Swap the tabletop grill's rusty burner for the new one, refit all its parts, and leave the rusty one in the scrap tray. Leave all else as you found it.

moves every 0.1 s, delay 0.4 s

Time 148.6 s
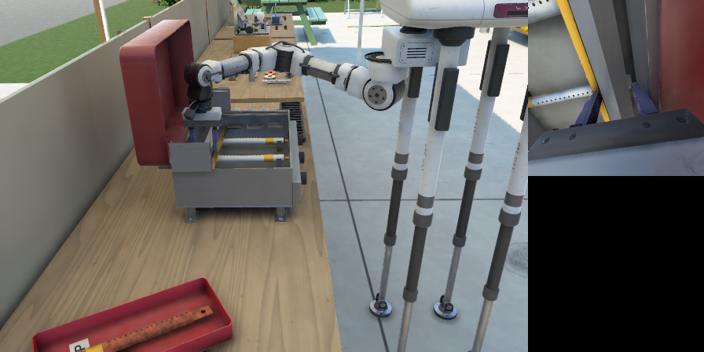C527 R450640571500600500400500504049e513584637

R503474504
R510468515
R519472527
R526478538
R530483543500500500507
R532487546
R533488547
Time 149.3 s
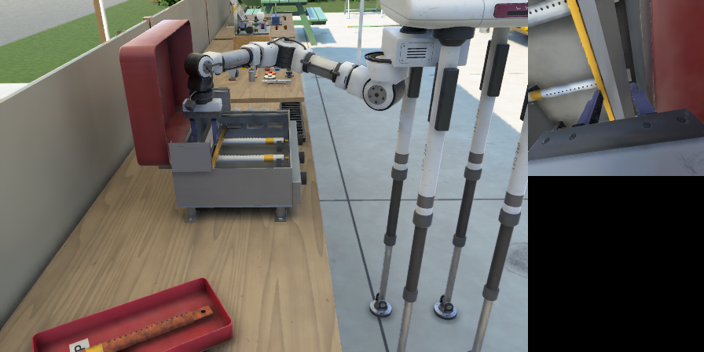C527 R453631574500600500400500504049e517579642

R533489548
R533490548
R533490547
R532489547
R531489548
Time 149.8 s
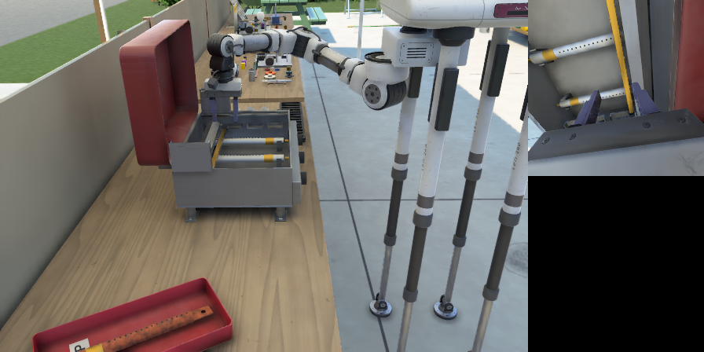C527 R469623596499600500400499504056e536575661

R530492549
R524498551501500499500
R515504553e539503514
R502513552e529498508
R491521551e516503505
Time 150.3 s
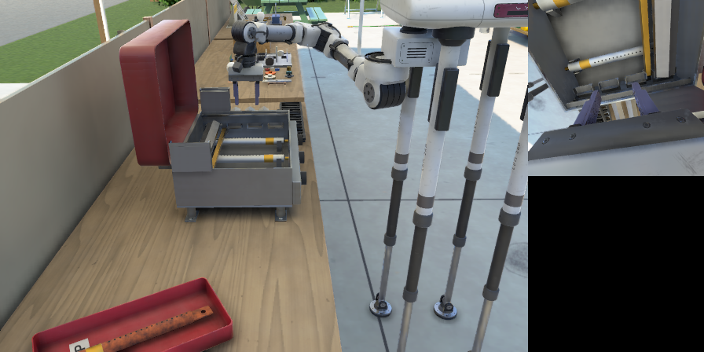C527 R485617620499600499400499504056e559576674

R482527547
R476531544
R474531542
R474531542
R474531542
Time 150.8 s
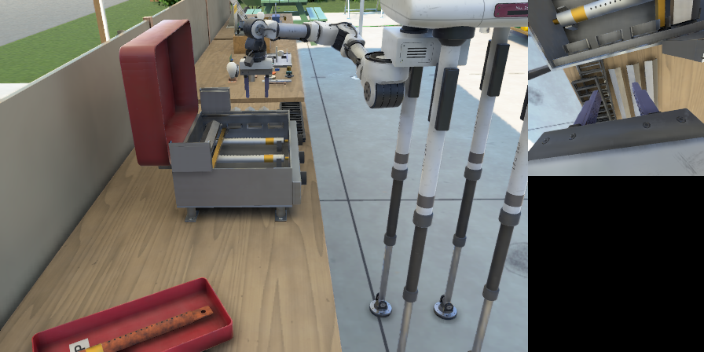C527 R488623645500600500400500504056e571579679

R474532542
R474532542
R474532542
R473531542
R474531540
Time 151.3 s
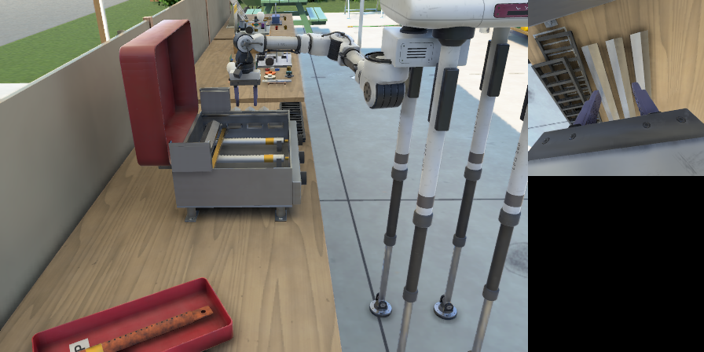C527 R476639667501600500400501504056e565588679

R477527534
R482521527
R489511515
R495504505
hold
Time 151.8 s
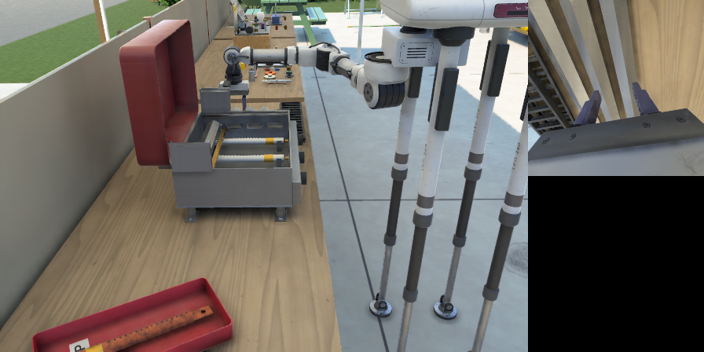C527 R464654688501600500400501504056e553597676

hold
hold
hold
R499500500
hold
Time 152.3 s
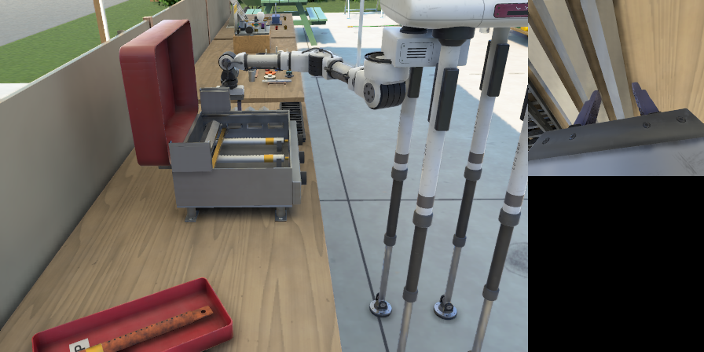C527 R461658694500600500400500503056e549599674

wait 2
R499515499
R499528499
R499530500
R500519500
R500509500
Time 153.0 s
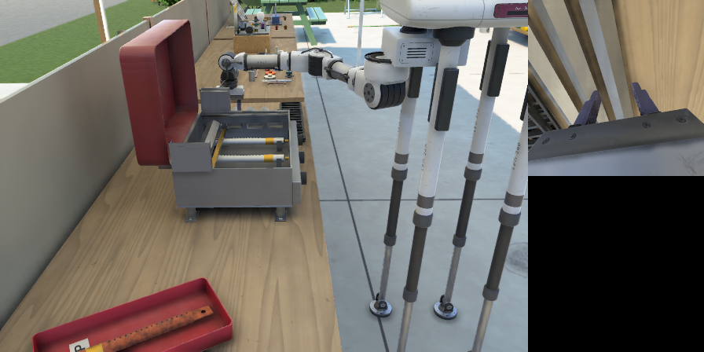C527 R461658694500600500400500504056e549599674

hold
hold
R500500500500500500460
R500500500500500500460
R500500500500500500460
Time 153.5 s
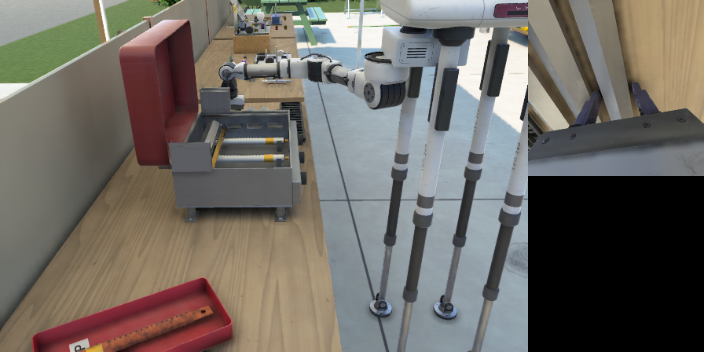C527 R460669693500600500400500504056e549604674

hold
R500500500500500500460
R500500500500500500490
R500500500500500500490
R500500500500500500490
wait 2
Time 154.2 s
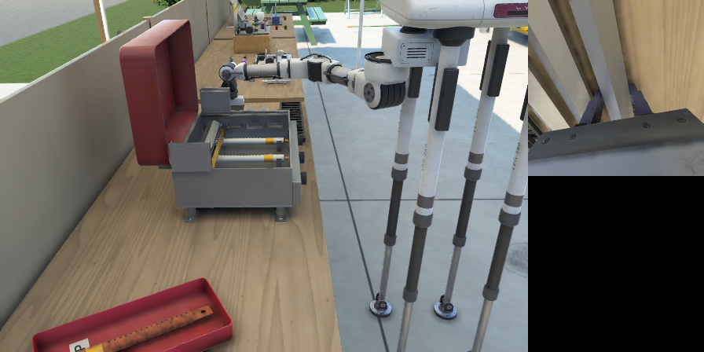C527 R460669693500600500400500503044e549604674

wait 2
R500489500
R501477500
R506460500
R513451499
R520446500
R524447499
R527449497
R528450494
R527454486
